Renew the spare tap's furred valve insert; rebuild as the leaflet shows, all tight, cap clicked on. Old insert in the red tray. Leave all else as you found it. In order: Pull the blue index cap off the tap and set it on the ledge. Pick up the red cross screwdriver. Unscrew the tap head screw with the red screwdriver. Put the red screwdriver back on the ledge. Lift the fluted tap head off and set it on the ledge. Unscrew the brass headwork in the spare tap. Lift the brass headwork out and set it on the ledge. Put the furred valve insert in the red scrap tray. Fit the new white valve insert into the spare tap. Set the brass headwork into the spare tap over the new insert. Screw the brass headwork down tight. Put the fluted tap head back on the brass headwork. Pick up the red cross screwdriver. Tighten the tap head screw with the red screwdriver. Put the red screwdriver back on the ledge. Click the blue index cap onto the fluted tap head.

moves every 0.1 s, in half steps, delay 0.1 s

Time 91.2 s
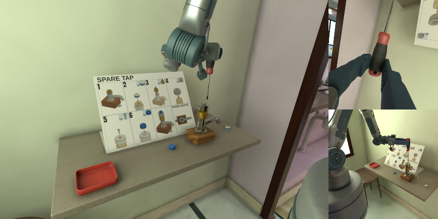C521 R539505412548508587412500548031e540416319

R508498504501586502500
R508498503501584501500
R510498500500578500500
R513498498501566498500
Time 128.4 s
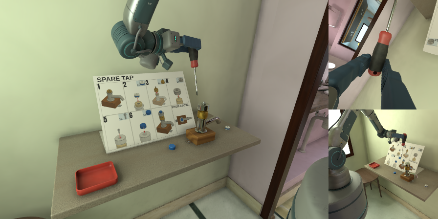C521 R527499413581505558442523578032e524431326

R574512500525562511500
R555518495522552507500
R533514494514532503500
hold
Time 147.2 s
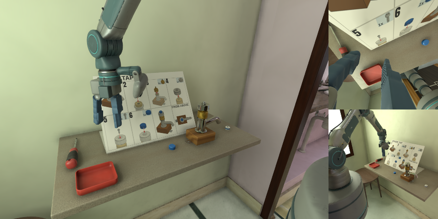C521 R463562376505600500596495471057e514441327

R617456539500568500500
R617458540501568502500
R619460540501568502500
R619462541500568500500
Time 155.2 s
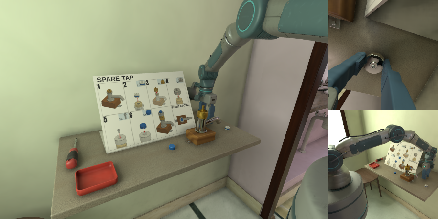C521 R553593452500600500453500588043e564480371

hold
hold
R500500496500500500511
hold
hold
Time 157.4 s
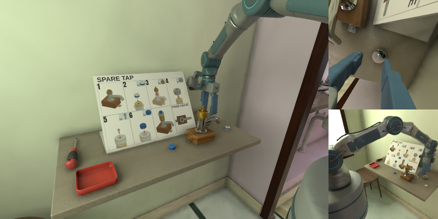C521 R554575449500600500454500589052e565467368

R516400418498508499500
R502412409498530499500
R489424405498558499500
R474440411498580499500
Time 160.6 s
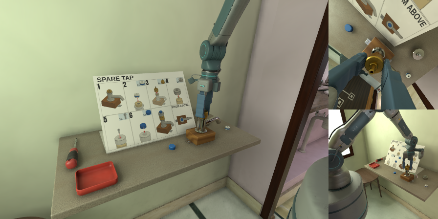C521 R544567413500600500557500582041e560434349

R499498498500500500490
R499498498500500500490
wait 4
R497498500500490500500
R496498501500476500500
R491498501500454500500
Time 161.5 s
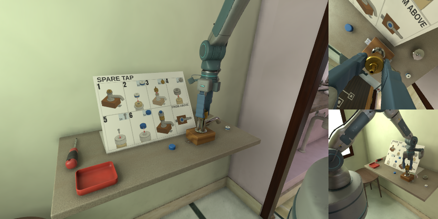C521 R544567413500600500555500583041e560434349

R488498503500434500500
R485498501500416500500
R481498500501402502500
R481498495500396502500
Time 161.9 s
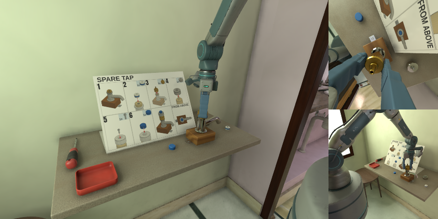C521 R542567414501600500514500599041e558435350

R480498491500396502500
R482498488500396502500
R484498486499396502500
R485498483500396503500
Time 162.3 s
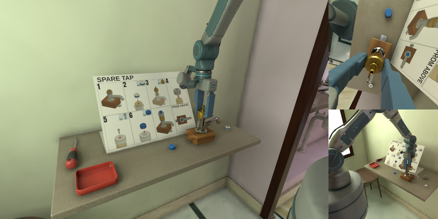C521 R538567413501600500442501582041e556435349

R489498480500396503500
R493498478501396502500
R495498478501396502500
R499498478498396502500
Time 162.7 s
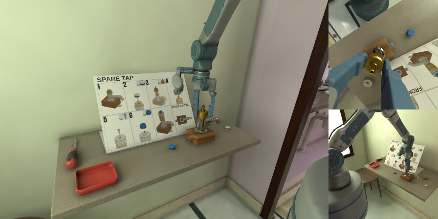C521 R536567410501600500402501520041e555434347

R504498478498396502500
R508498479498396502500
R510498480499396502500
R513498482499396502500
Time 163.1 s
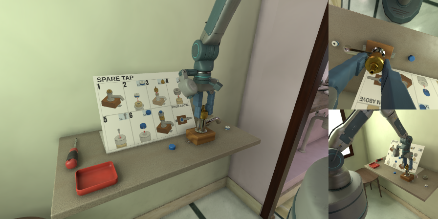C521 R536567406501600501415501447041e555432346

R515498487499396501500
R517498490499396498500
R519498493499394498500
R520498497500394500500
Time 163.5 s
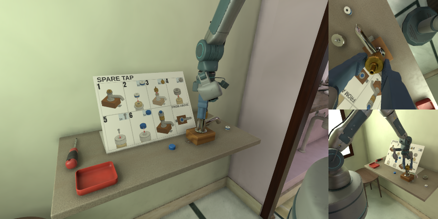C521 R539567404500600501475501403041e557430345

R520498501500396500500
R518498504500396498500
R517498507501398498500
R514498508501406498500
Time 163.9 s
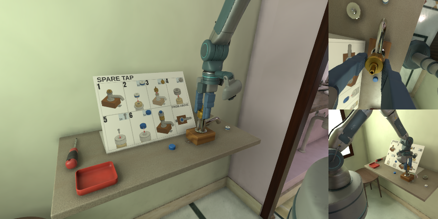C521 R543567404499600500548500413041e559430345

R511498509501420498500
R507498508502444499500
R505498504502464499500
hold
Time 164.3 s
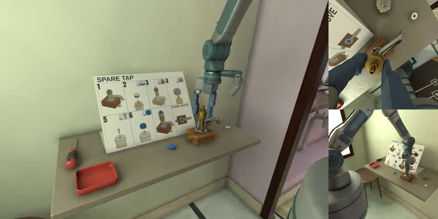C521 R545567406499600499588500453041e560430346

R502498499502494499500
hold
hold
R499498498500500500511
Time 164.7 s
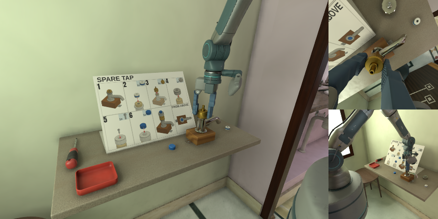C521 R545567406500600500592500460041e560431346

hold
hold
hold
R501496497502502499500
R502496495502512499500
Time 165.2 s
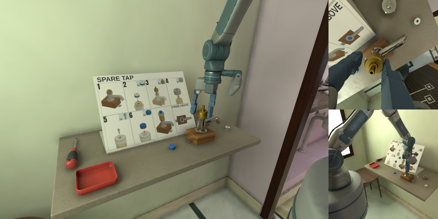C521 R545567406500600499592500460052e560431346

R503496492500526500500
R498498487500550500500
R494498485500572500500
R486498483500592500500
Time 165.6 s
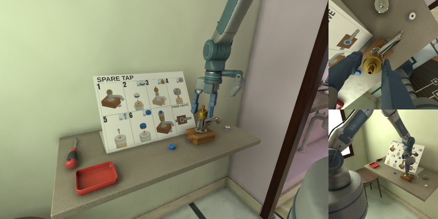C521 R546567405500600500582500443052e560430346

R481498485500606500500
R477498488500612500500
R475498493498614499500
R476496498498614500500
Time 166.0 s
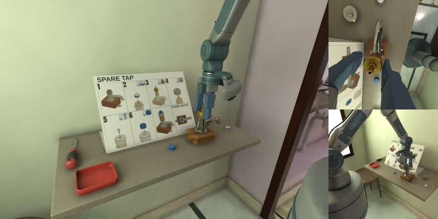C521 R542567403500600501524501403052e558429344

R476498503500614500500
R479498506500614500500
R480498510500614500500
R484496516500614500500
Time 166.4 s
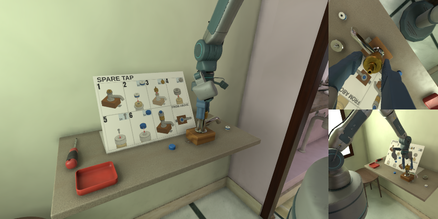C521 R537567403500600500445501417052e556430345

R487496519500614500500
R493498519500614500500
R499498521500612500500
R503498521502612500500
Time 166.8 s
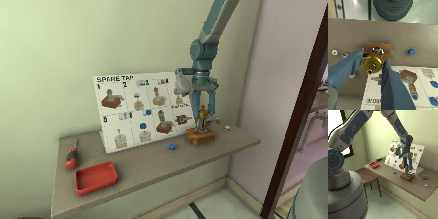C521 R535567407501600500401501484052e554433346

R507498520502614500500
R511498518500614500500
R515498517500614500500
R520496512500614500500
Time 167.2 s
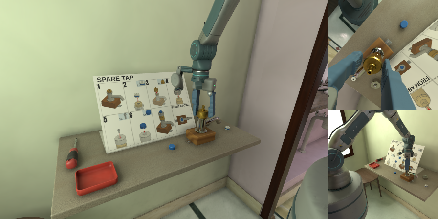C521 R536567412501600499421501561052e555435349

R522496508501614498500
R523496503501612498500
R523498498501610498500
R519498491500602500500
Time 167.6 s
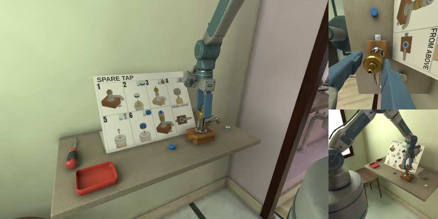C521 R540567414500600499491501600052e558436350

R515498488502586500500
R509496489502560499500
R505496491499538498460
R501498495499518498460
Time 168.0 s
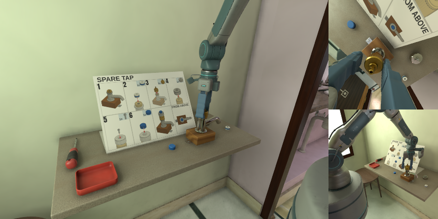C521 R544567413500600500551500586052e560434349

R499498496500506500460
R499498496500500500460
R498498497500496500490
R498498497500488500490
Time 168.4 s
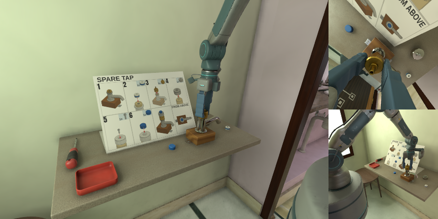C521 R544567413500600500558500581041e560434349

R496498498500476500490
R493498500500456500500
R488498500500434500500
R485498501500414500500
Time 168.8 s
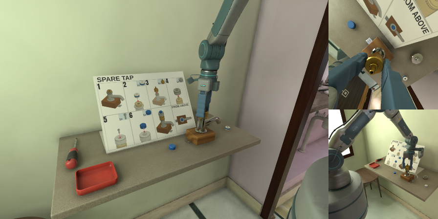C521 R543567413500600500543500590041e559434349

R482498497501402502500
R481498495500396502500
R482498491500394502500
R482498488502394502500
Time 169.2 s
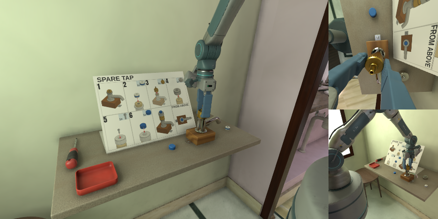C521 R540567414501600500477501597041e557435349

R485498485501396503500
R488498482500396503500
R490498481501396501500
R494498480501396502500
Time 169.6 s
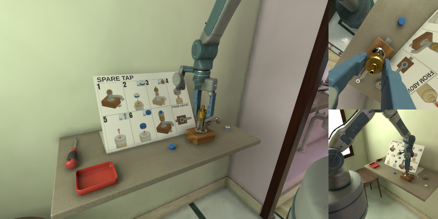C521 R537567411501600500416501554041e555434348

R497498477499396503500
R501498477498396502500
R504498478498396502500
R507498481500396502500
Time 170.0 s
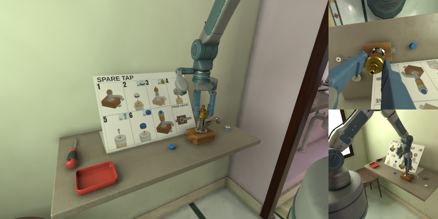C521 R536567408501600501402501482041e555432346

R511498483499396502500
R514498485500396500500
R515498487499394499500
R517498490499394498500
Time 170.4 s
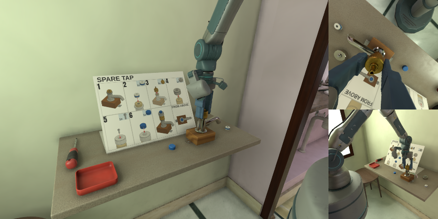C521 R538567404500600501441501419041e556430345

R519498493499396498500
R518498497500396500500
R518498501500396500500
R518498504500394498500
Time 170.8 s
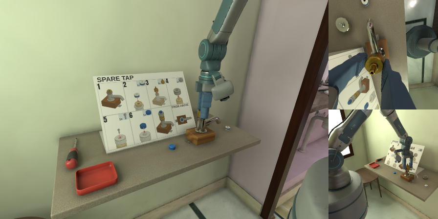C521 R541566403499600500513500401041e558429345

R517498507503396499500
R513498509503406499500
R509498508503422500500
R505498506503444500500
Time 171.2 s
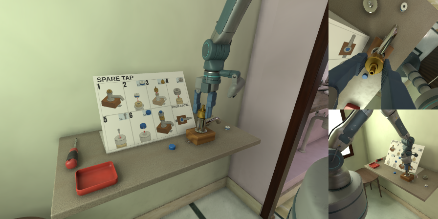C521 R545566405499600499576500435041e560430346

R502498503503464501500
R501498502502482499500
hold
hold
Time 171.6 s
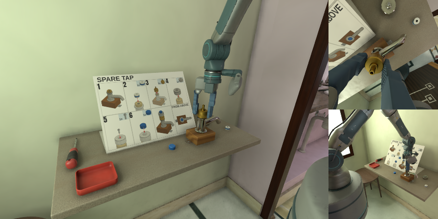C521 R545566406500600499592500460041e560430346

R499498498502500499511
hold
hold
hold
R499498498500502500500
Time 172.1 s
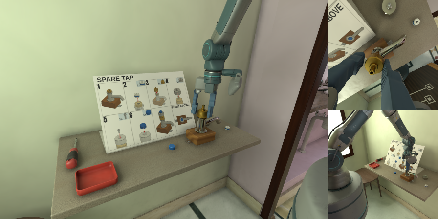C521 R546566406500600500592500460052e560430346

R502498495500512500500
R502498490500526500500
R499496485500550500500
R493496483500572500500
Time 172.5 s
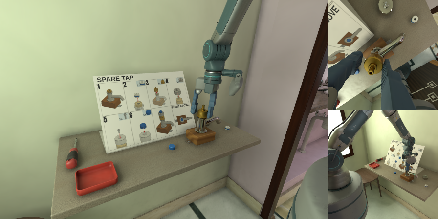C521 R546567406500600500588500452052e560430346

R486498483500592500500
R481498485500606500500
R478498489500612500500
R477498493498614499500
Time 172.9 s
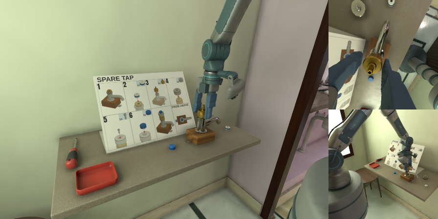C521 R543566403500600500543500410052e559429345

R476498498498614500500
R476498503500614500500
R479498506500614500500
R480496510500614500500
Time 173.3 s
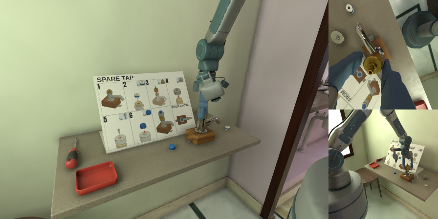C521 R539567403500600500463500407052e556430344

R484496516500614500500
R487496519500614500500
R493498519500614500500
R497498520500612500500
